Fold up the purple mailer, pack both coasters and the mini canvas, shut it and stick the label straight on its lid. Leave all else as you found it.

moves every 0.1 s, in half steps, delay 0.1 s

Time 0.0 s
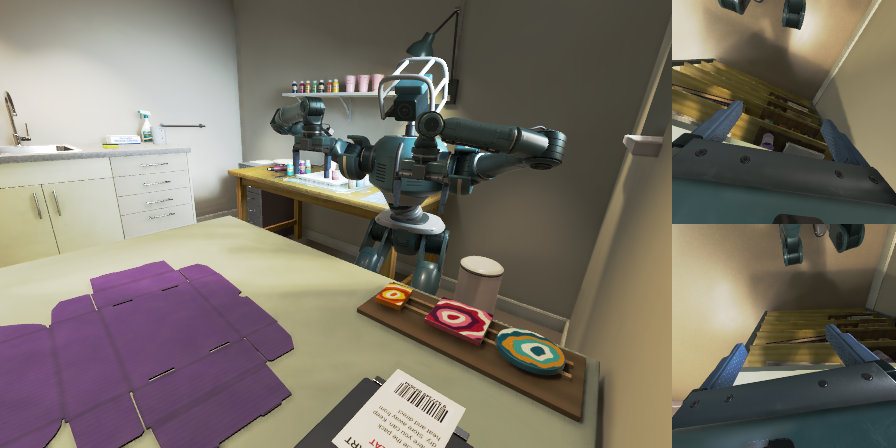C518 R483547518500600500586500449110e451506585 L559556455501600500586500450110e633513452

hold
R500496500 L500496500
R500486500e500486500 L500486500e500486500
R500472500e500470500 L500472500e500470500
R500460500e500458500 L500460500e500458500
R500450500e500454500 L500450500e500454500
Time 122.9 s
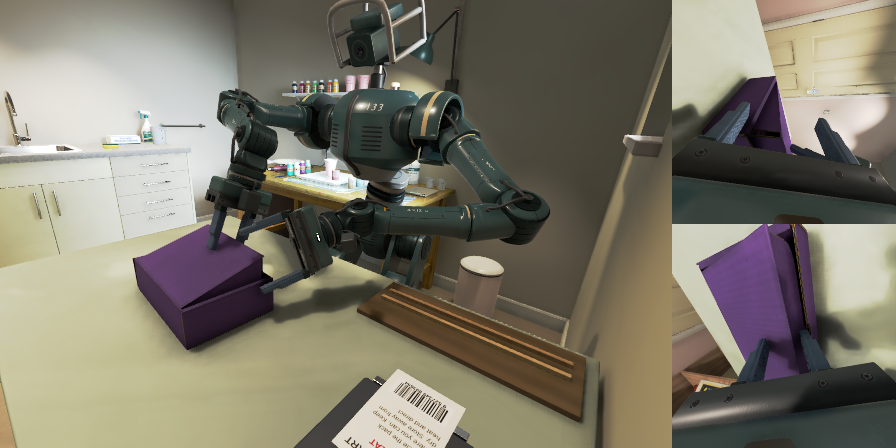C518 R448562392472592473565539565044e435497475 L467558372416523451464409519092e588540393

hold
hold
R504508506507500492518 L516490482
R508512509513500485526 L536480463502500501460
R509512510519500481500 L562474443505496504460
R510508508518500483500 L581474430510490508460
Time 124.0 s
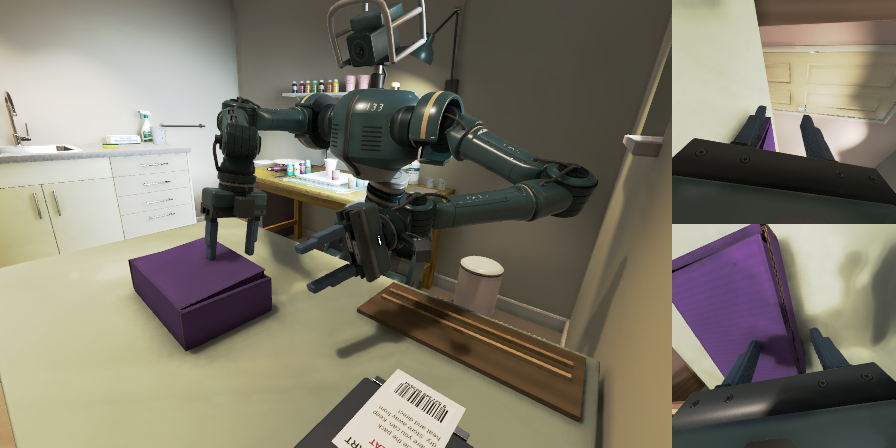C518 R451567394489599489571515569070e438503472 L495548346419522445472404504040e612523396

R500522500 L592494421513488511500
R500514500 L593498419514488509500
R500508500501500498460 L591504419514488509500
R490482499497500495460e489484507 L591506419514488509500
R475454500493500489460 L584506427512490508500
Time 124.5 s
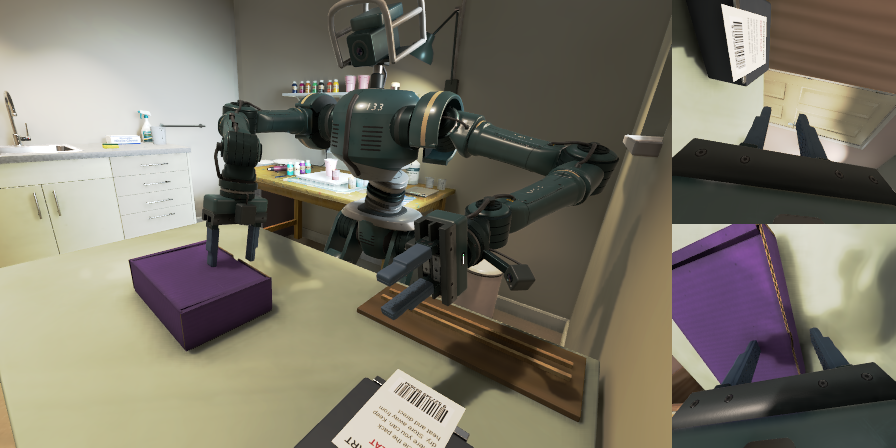C518 R450569394488599488570517569068e437504472 L517547327423522440480403490036e620517401

R453440497484502486460 L555500455506492506500
R436448495477502482460 L520500484
R426456494473502480460
R423458495471502480500 L498500499500500500500
R428458495471500480500
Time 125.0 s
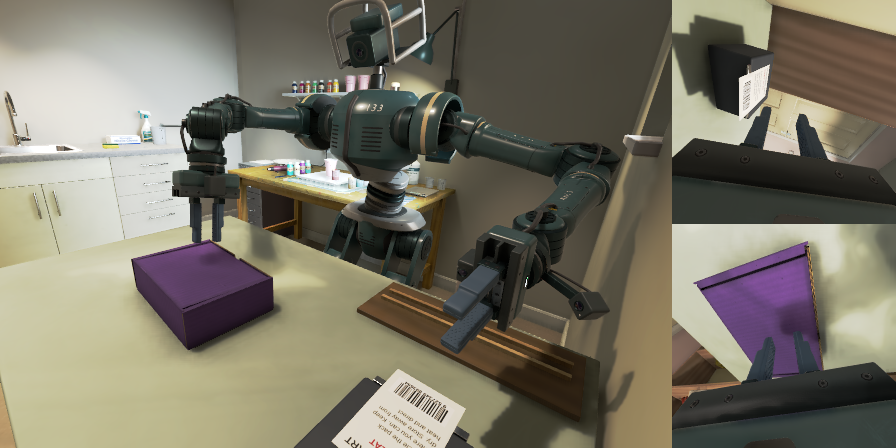C518 R438557393501596473573518566022e426501483 L529548317426522437485403484036e622518402

R428458495472500478500
R426458494472502478500
R430458495473502480500
R456474498483502488500
Re496498507
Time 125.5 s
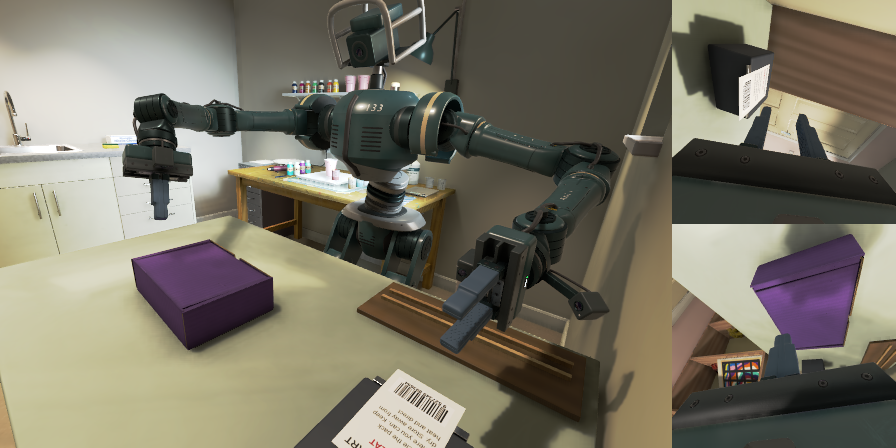C518 R418546392518584449578520560000e417505495 L529548317425522437485403483036e622518402

R501500498
hold
L499506502
L504534506
L512566508
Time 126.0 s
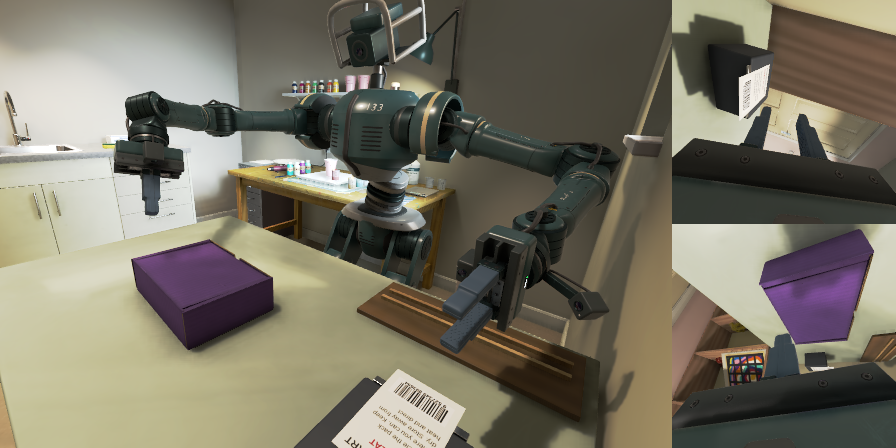C518 R416545392519582447578520559000e417505496 L529548317425522437485403484036e622518403

L511582504
R500500500 L499574496
L482548484
L470522475500500500478
L472504476
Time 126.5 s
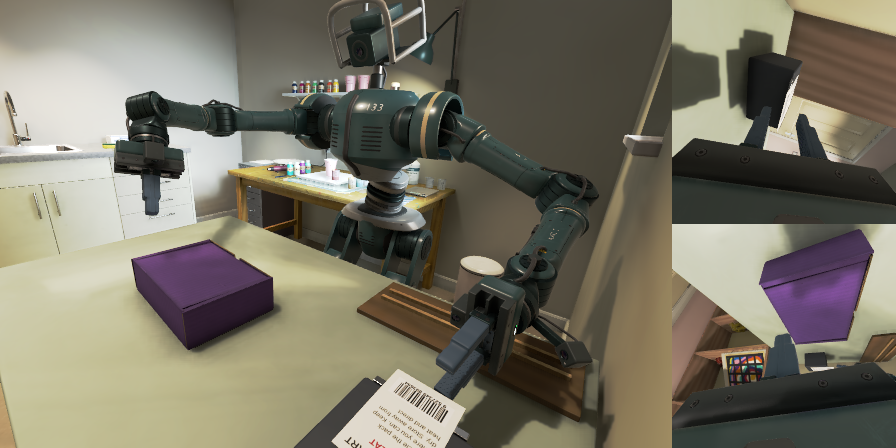C518 R417545392519582447578520559000e417505496 L529565316425522437485403484036e618534405

L480500483
L490500492
hold
hold
L500498500500500500486
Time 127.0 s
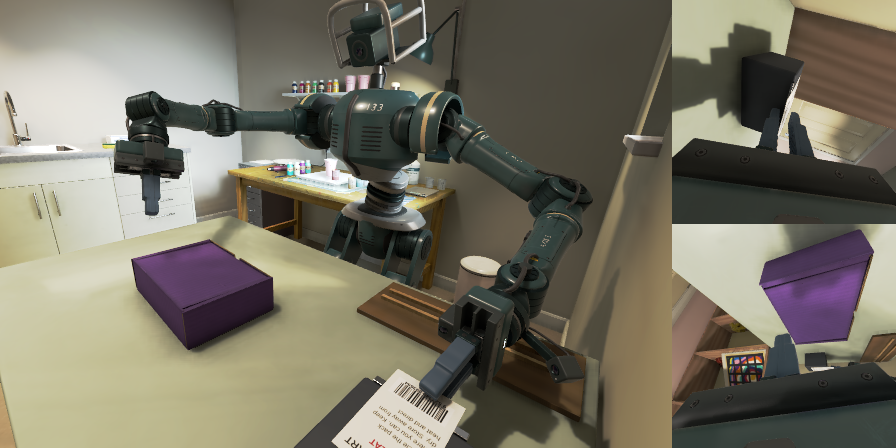C518 R417545392519583447578520559000e417505496 L524566313425522437485403484014e613534402

hold
hold
L502504501
L502504501
L499484502
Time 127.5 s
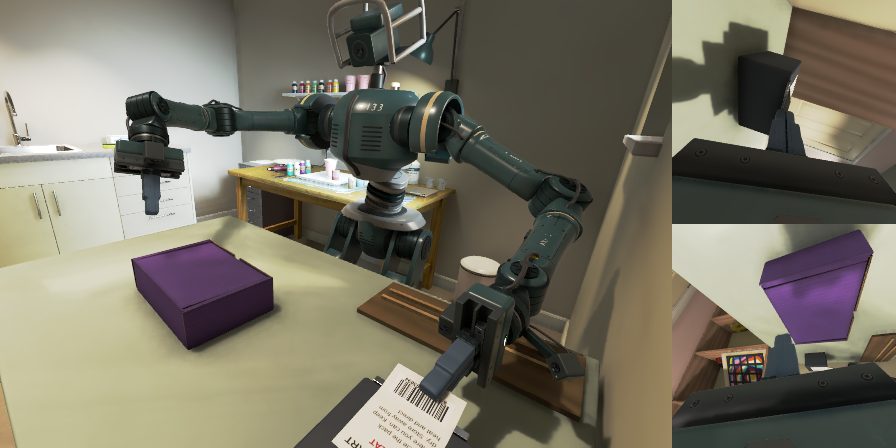C518 R416545392519582447578520559000e417505496 L524564313425521437486402484000e613534402

L496460505
L484432516
L471422530
L456430544
L445450555500502500500
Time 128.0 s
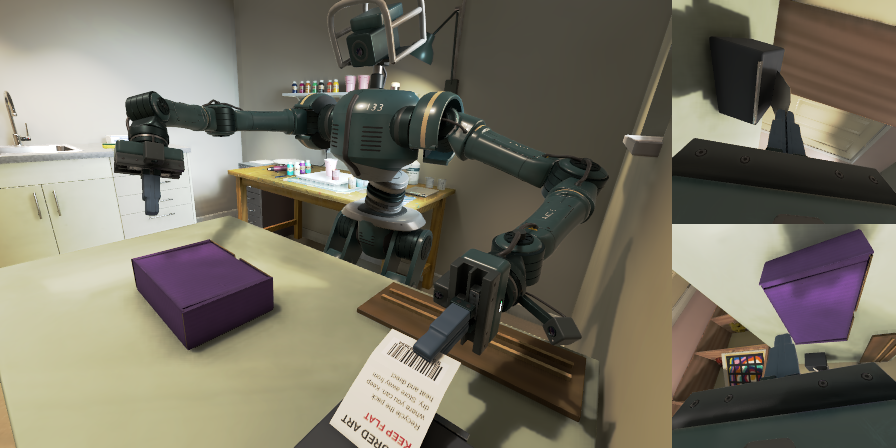C518 R417545392519582447578520559000e417505496 L520551317426522437485403484000e616519398

L437474563e491478489
L429492567e482496485
L426500568499502502500
L426502570
L426502568497502501500
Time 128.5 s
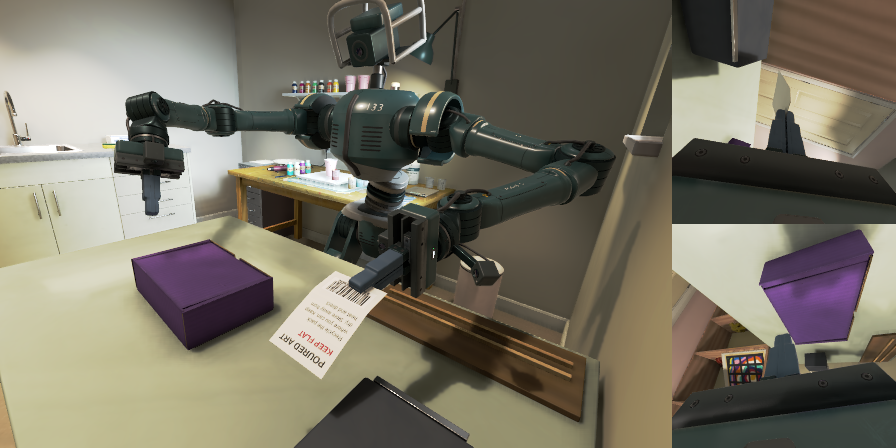C518 R417545392519583447578520559000e417505496 L504546332425522438485402484000e613517395

L426500568497502501500
L426502568
L426500568499502502500
L428500569
L428502569499502502500e437530485
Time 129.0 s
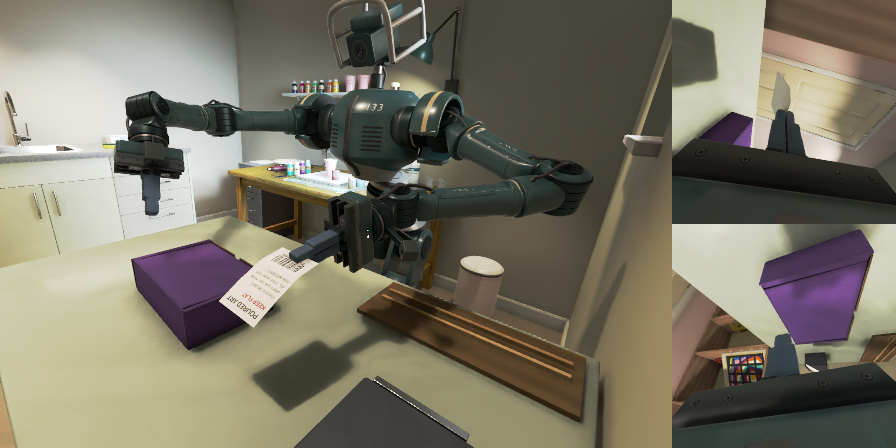C518 R417545392519583447578520559000e417505496 L483546352424520439486402486000e598528391

L428502571499502502500e430532489
L426500568497502501500
L428502569
L428502569499502502500
L426502568
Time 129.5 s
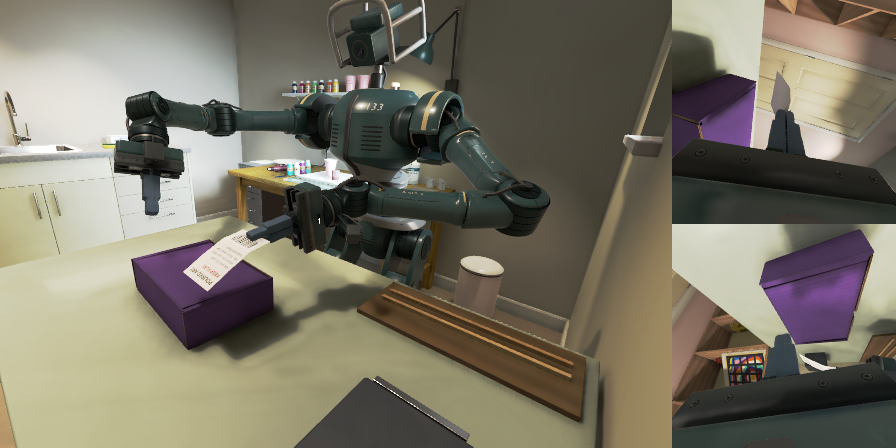C518 R417545392519583447578520559000e417505496 L464546371422518439487402487000e578538390

L426506568500502500500e412528510
L427514566503502497500e411522514
L432518559504500495500e418520519
L456514536503500497500
L483504513
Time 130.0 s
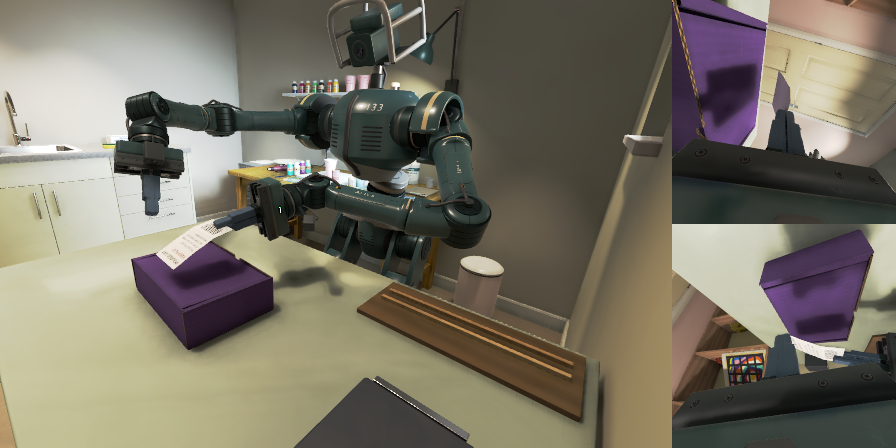C518 R417545392519583447578520559000e417505496 L447549387422520441486402486000e560543393

L500502500
hold
R503502497 L502502501
R520512471500498500500 L506512500503500499500
R537526445 L511524499503500497500
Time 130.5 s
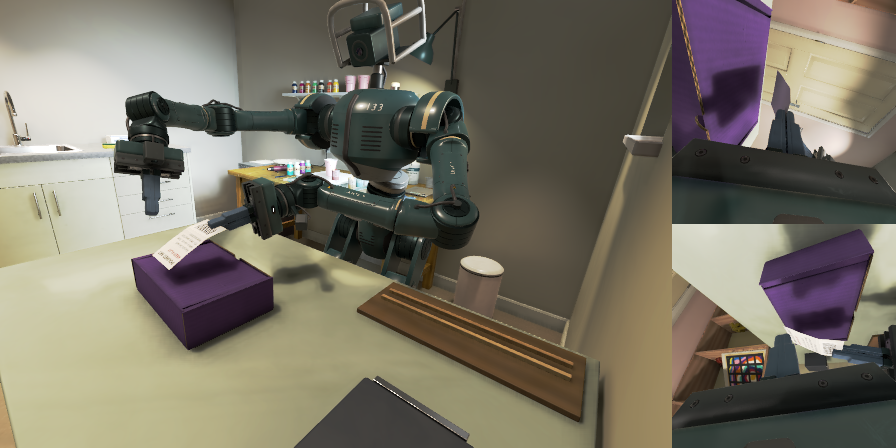C518 R417545391519582447578520559000e418505493 L445549389422521441485402485000e558544394

R548536434500498500500 L509530499504500495500
R546540438500498500500 L504530501506500494500
R545550448 L503532505512500489500
R541560459 L506532506515500486500
R527558477 L507530504515500486500
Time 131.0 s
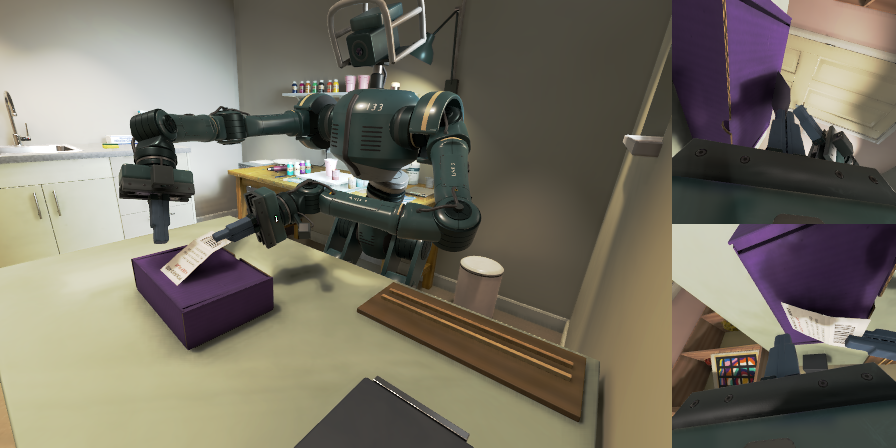C518 R428555377521583447577519561000e429510480 L446557389424528442480404480000e559545394

R509548492e511518493 L505526504513500487500
R499536502 L501514503507500492500
R497524501 L499504502503500497500
R500512500 L500500500
hold
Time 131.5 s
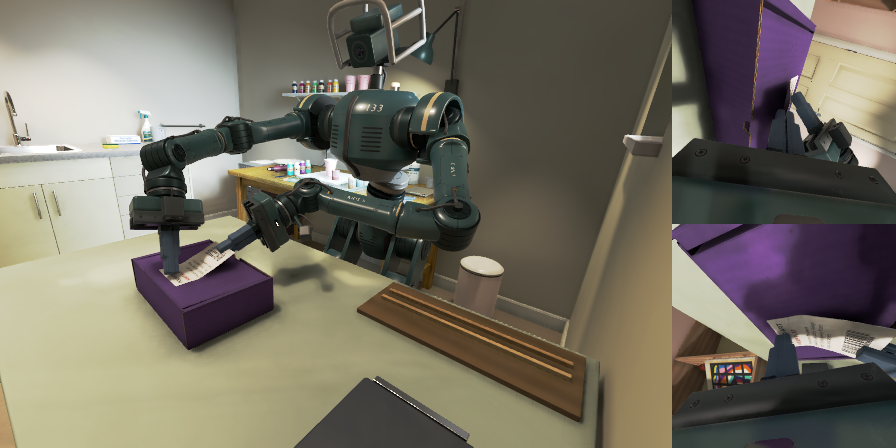C518 R431566374521582447577520561000e433515477 L447562390427540445471409471000e558545394

hold
L502498501500500500516
hold
hold
L507496504
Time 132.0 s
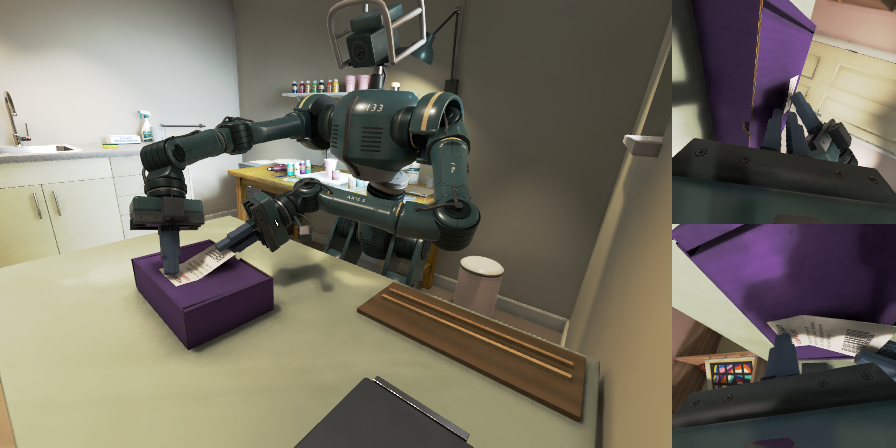C518 R431566374521582447577520561000e433515477 L447562390427540445471409471012e558545394

L533482513
R498506499 L563468521500502500500e549482485
R498494499 L581464504502504501500
R503482503 L585464478502506501540
R521480524 L588464464501506503540
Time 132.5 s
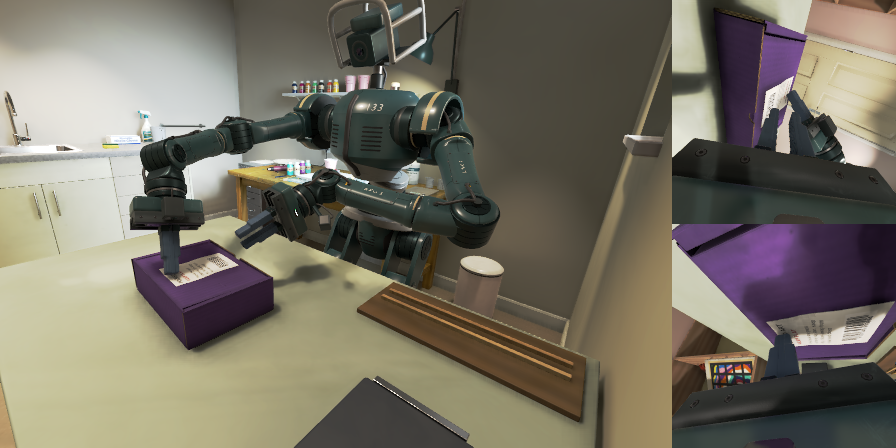C518 R431565374521582447577519561000e432514478 L461555392426540447471409471016e573540390

R540492545 L586464464501508503540
R534514537 L585466461503508503540
R516528516 L583468454503506503540
R504524501 L582470452503506503540
L576470456502508501540
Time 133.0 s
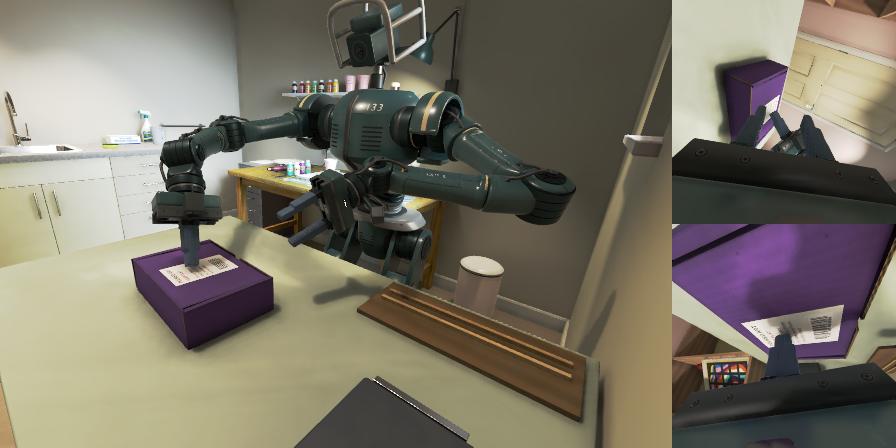C518 R437566381520582447577520560000e425515485 L482547382422540452472409471054e598527390

R500494500 L548480472500506500540
R505480504 L517494487500502500538
R523480525e479480525
R542492546e469482536
R536516537
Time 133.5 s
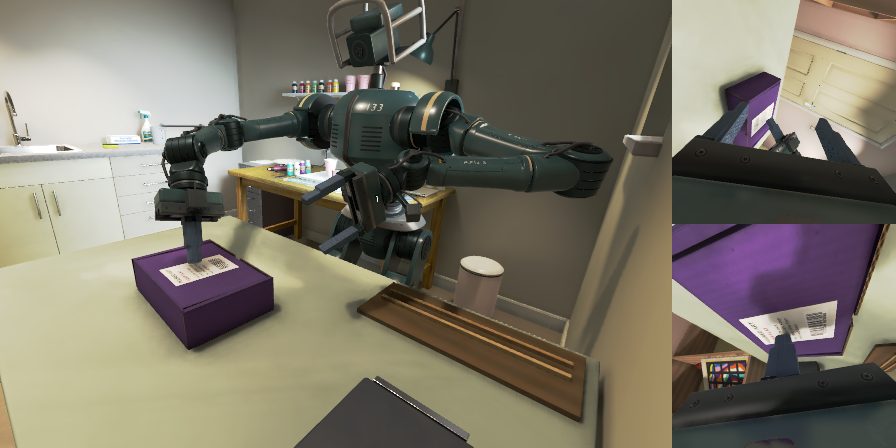C518 R440563383520582447577520560000e423513487 L492543376420540455471409471099e611517394

R516530516
R502524501
R500508500
R500490500
R498470506
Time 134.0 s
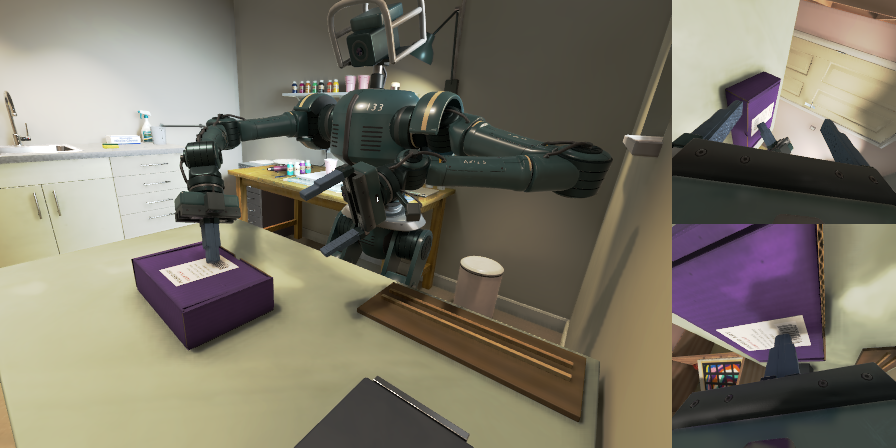C518 R444566387520582446577520560000e421513491 L492543376420539455471409471110e611517394

R492450531
R484442560500500500540
R474444578500500500540e457464570
R473450582500500500540 Le498498499
R473454582500500500540
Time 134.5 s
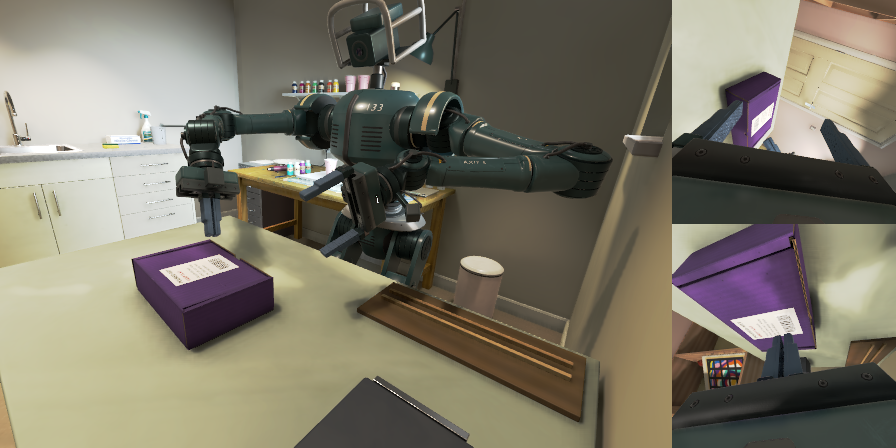C518 R440553400520582447577520560012e412505505 L492543376420539455471409471110e611518394

R473454582500498500540
R472458583502498501540
R474460578503500499540
R483474549501500498540
R494492517500500500540
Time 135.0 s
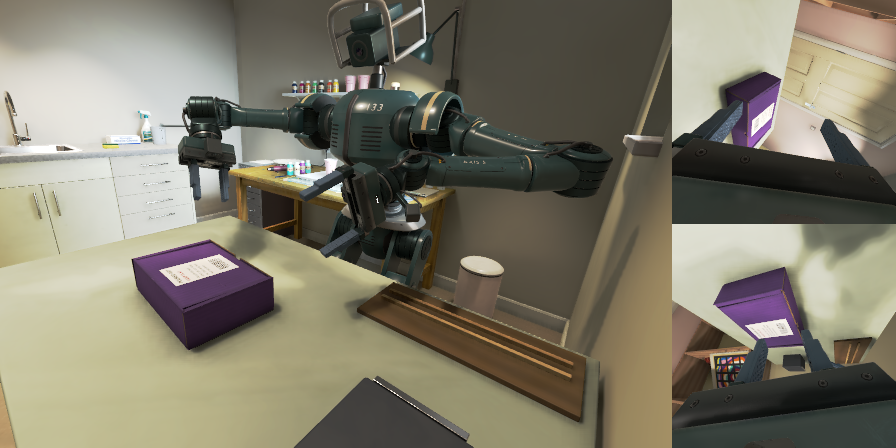C518 R433542421520582447577520560057e407501524 L492543376420539455471409471110e611517394

R500500500502500501540
R499500497502500501539
R498500499
hold
hold
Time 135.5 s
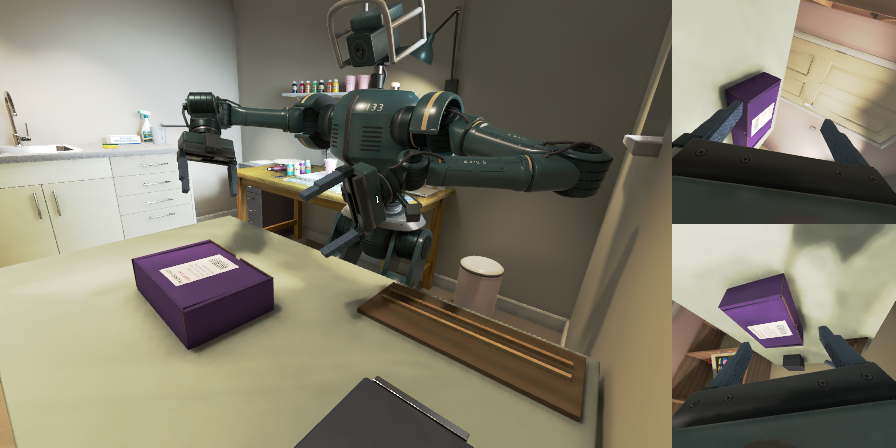C518 R433542422520583447577520560097e407501524 L492543376420540455471409471110e611517394

R502500501
R503500503
hold
hold
hold
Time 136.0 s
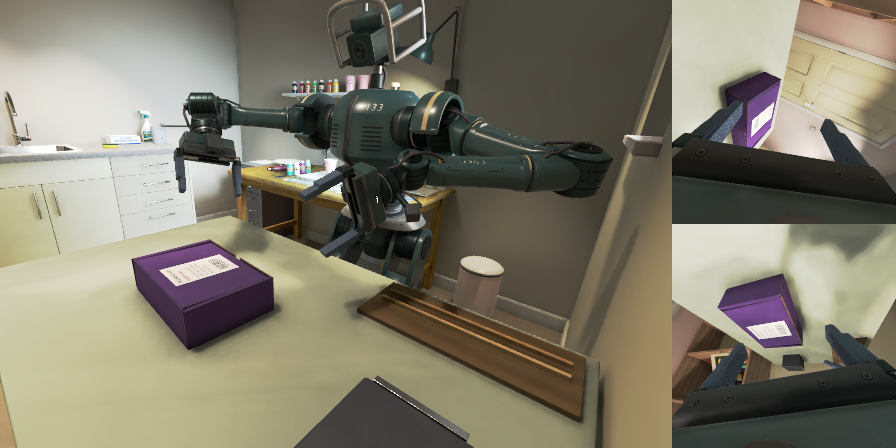C518 R434542422520583447577520560109e407501525 L492543376420540455471409471110e611517394

hold
hold
hold
hold
hold
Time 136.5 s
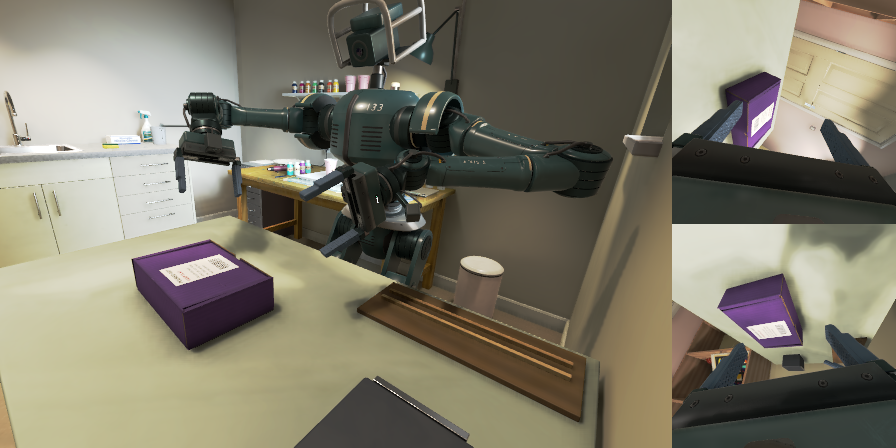C518 R434542422520583447577520560109e407501525 L492543376420540455471409471110e611517394

hold
hold
hold
hold
hold
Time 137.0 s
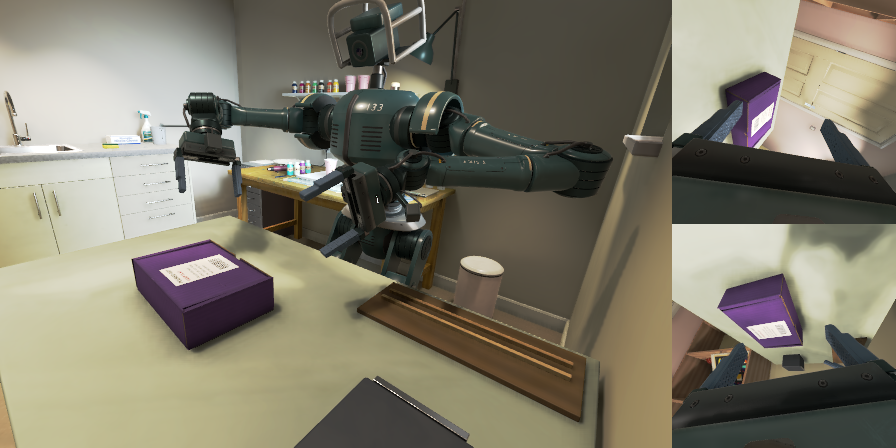C518 R434542422520583447577520560109e407501525 L492543376420540455471409471110e611517394

done
